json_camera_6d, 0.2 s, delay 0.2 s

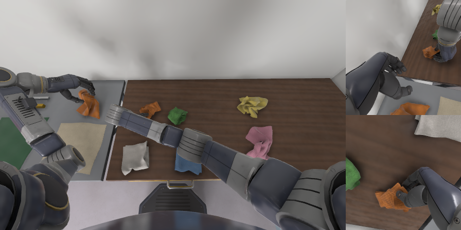R -144 1 749, 33 -47 82, -17 82 54, 2, tips 22 43 123, 18 62 126, 4 58 124, -13 57 122, -28 58 110. L -371 -79 605, 19 39 90, -75 65 -12, 40, tips 15 -19 125, 21 -74 126, 4 -75 125, -12 -75 122, -28 -77 109. Base. Head 0 57. Camera 1471, 0 -54 -84
{"right": {"position": [-0.144, 0.001, 0.749], "rotation": [0.929, 0.317, -0.194, -0.167, 0.823, 0.544], "gripper": 0.002, "thumb": [0.022, 0.043, 0.123], "index": [0.018, 0.062, 0.126], "middle": [0.004, 0.058, 0.124], "ring": [-0.013, 0.057, 0.122], "little": [-0.028, 0.058, 0.110]}, "left": {"position": [-0.371, -0.079, 0.605], "rotation": [0.628, 0.654, -0.422, -0.754, 0.645, -0.121], "gripper": 0.040, "thumb": [0.015, -0.019, 0.125], "index": [0.021, -0.074, 0.126], "middle": [0.004, -0.075, 0.125], "ring": [-0.012, -0.075, 0.122], "little": [-0.028, -0.077, 0.109]}, "base": [0.000, 0.000, 0.000], "head": [-0.001, 1.001]}

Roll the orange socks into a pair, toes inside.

{"right": {"position": [-0.144, 0.001, 0.745], "rotation": [0.928, 0.316, -0.195, -0.174, 0.834, 0.524], "gripper": 0.028, "thumb": [0.014, 0.025, 0.124], "index": [0.021, 0.067, 0.125], "middle": [0.004, 0.068, 0.125], "ring": [-0.012, 0.067, 0.122], "little": [-0.027, 0.068, 0.110]}, "left": {"position": [-0.371, -0.079, 0.605], "rotation": [0.628, 0.654, -0.422, -0.754, 0.645, -0.122], "gripper": 0.039, "thumb": [0.015, -0.019, 0.125], "index": [0.021, -0.074, 0.126], "middle": [0.004, -0.075, 0.125], "ring": [-0.012, -0.076, 0.122], "little": [-0.028, -0.078, 0.109]}, "base": [0.000, 0.000, 0.000], "head": [-0.001, 1.001]}
